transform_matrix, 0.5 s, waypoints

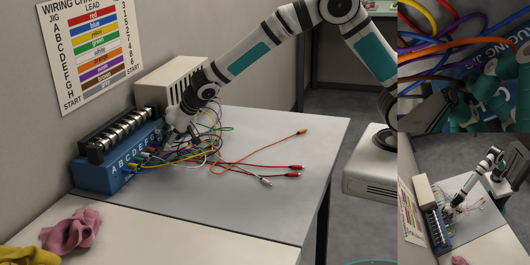R 708 250 51, 61 7 -79, 78 14 62, 17, tips 0 28 100, 26 -8 108, 12 0 138, -10 -2 137, -26 -9 108. Camera -69 1227 666, 50 -75 -43, -85 -52 -8
matrix: -0.157 0.776 0.611 0.708 0.987 0.140 0.075 0.250 -0.028 0.615 -0.788 0.051; gripper: 0.017; thumb: 0.000 0.028 0.100; index: 0.026 -0.008 0.108; middle: 0.012 0.000 0.138; ring: -0.010 -0.002 0.137; little: -0.026 -0.009 0.108

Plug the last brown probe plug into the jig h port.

matrix: -0.155 0.753 0.640 0.718 0.985 0.170 0.037 0.250 -0.081 0.636 -0.768 0.053; gripper: 0.003; middle: -0.007 0.003 0.132; ring: 0.007 0.002 0.132; little: -0.026 -0.009 0.109
